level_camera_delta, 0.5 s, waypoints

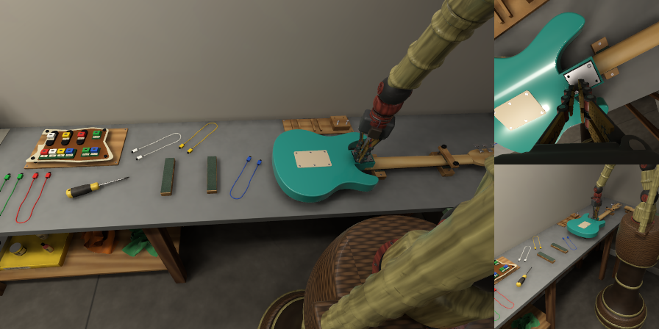R 422 729 631, 0 100 -1, 93 0 -37, 8. Base. Camera 832, 2 78 62, 100 -3 0

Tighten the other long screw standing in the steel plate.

R502500498500563500492 B500500500
